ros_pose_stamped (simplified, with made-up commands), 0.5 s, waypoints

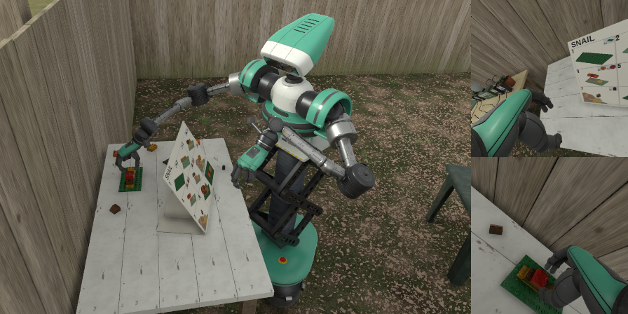R 658 -348 76, 0 1 -100, 91 -41 -1, 35, tips 14 20 124, 23 70 125, 5 70 126, -10 43 57, -22 41 51. L 463 192 264, 0 0 -100, -100 0 0, 53, tips 15 -13 124, 24 -81 126, 6 -81 125, -10 -40 66, -21 -39 60. Base. Camera 1129 892 1001, -55 -62 -55, -77 63 5
right_pose: {position: {x: 0.6577, y: -0.3481, z: 0.0759}, orientation: {x: -0.840, y: -0.543, z: -0.001, w: 0.006}}
right_gripper: {position: 0.0353}
right_thumb: {thumb_x: 0.0138, thumb_y: 0.0196, thumb_z: 0.1240}
right_index: {index_x: 0.0231, index_y: 0.0699, index_z: 0.1253}
right_middle: {middle_x: 0.0052, middle_y: 0.0698, middle_z: 0.1256}
right_ring: {ring_x: -0.0098, ring_y: 0.0427, ring_z: 0.0566}
right_little: {little_x: -0.0218, little_y: 0.0414, little_z: 0.0513}
left_pose: {position: {x: 0.4628, y: 0.1925, z: 0.2642}, orientation: {x: 0.707, y: -0.707, z: 0.000, w: 0.001}}
left_gripper: {position: 0.0526}
left_thumb: {thumb_x: 0.0151, thumb_y: -0.0133, thumb_z: 0.1243}
left_index: {index_x: 0.0239, index_y: -0.0810, index_z: 0.1256}
left_middle: {middle_x: 0.0058, middle_y: -0.0807, middle_z: 0.1254}
left_ring: {ring_x: -0.0103, ring_y: -0.0400, ring_z: 0.0658}
left_little: {little_x: -0.0211, little_y: -0.0386, little_z: 0.0598}
base: {forward: 0.0000, left: 0.0000, turn_left: 0.000}

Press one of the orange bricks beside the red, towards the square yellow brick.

right_pose: {position: {x: 0.5882, y: -0.3907, z: 0.0942}, orientation: {x: -0.664, y: -0.748, z: 0.001, w: 0.003}}
right_gripper: {position: 0.0528}
right_thumb: {thumb_x: 0.0148, thumb_y: 0.0120, thumb_z: 0.1240}
right_index: {index_x: 0.0231, index_y: 0.0799, index_z: 0.1252}
right_middle: {middle_x: 0.0062, middle_y: 0.0808, middle_z: 0.1256}
right_ring: {ring_x: -0.0098, ring_y: 0.0414, ring_z: 0.0635}
right_little: {little_x: -0.0212, little_y: 0.0394, little_z: 0.0583}
left_pose: {position: {x: 0.4619, y: 0.1920, z: 0.2649}, orientation: {x: 0.707, y: -0.707, z: 0.000, w: 0.001}}
left_gripper: {position: 0.0517}
left_thumb: {thumb_x: 0.0153, thumb_y: -0.0125, thumb_z: 0.1243}
left_index: {index_x: 0.0239, index_y: -0.0812, index_z: 0.1256}
left_middle: {middle_x: 0.0058, middle_y: -0.0805, middle_z: 0.1253}
left_ring: {ring_x: -0.0103, ring_y: -0.0401, ring_z: 0.0656}
left_little: {little_x: -0.0208, little_y: -0.0386, little_z: 0.0597}
base: {forward: -0.0001, left: 0.0002, turn_left: 0.000}
